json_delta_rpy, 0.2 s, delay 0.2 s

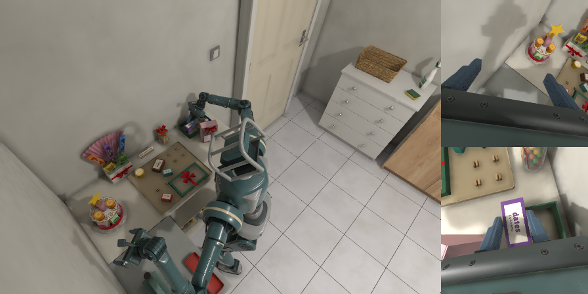R 515 -452 116, 28 58 -77, 90 -43 0, 42. L 354 481 435, 74 3 -67, 5 -100 0, 110. Base. Camera -77 654 1494, 19 -57 -80, -94 -34 2

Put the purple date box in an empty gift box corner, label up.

{"right": {"position": {"x": -0.4, "y": -0.6, "z": -0.8}, "grip": 0.37}}
